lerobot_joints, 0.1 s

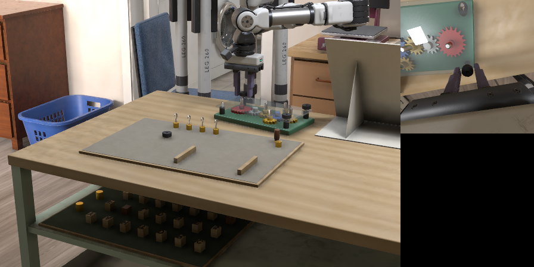R joints -35 98 85 134 -100 -89 -50, 527 -182 60, 0 1 -100, -76 -65 0, 31. Torso joints 615. Base. Camera 2339 -992 604, -89 33 -32, 35 94 -1
{"j1.pos": -35.4, "j2.pos": 97.9, "j3.pos": 84.7, "j4.pos": 134.2, "j5.pos": -99.7, "j6.pos": -88.6, "j7.pos": -49.6, "grip.pos": 28, "t1.pos": 615.0, "forward.pos": 0.0, "left.pos": 0.0, "turn_left.pos": 0.0}

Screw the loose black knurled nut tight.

{"j1.pos": -35.8, "j2.pos": 100.8, "j3.pos": 85.5, "j4.pos": 134.2, "j5.pos": -101.3, "j6.pos": -85.8, "j7.pos": -79.4, "grip.pos": 28, "t1.pos": 613.1, "forward.pos": -0.2, "left.pos": -0.1, "turn_left.pos": 0.0}
